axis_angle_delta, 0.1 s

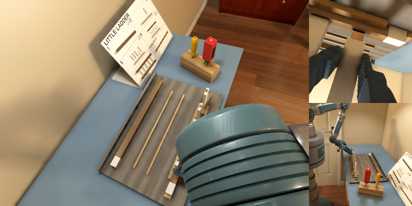R 391 270 107, 78 22 -59, -28 96 0, 33. Base. Camera 301 381 800, 41 -32 -85, -75 -66 -11

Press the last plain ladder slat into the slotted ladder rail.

position: 0.0 0.1 -0.4; rotation: 0.86 -0.51 0.00 0.4; gripper: 2.0
base: 0.0 0.0 0.0
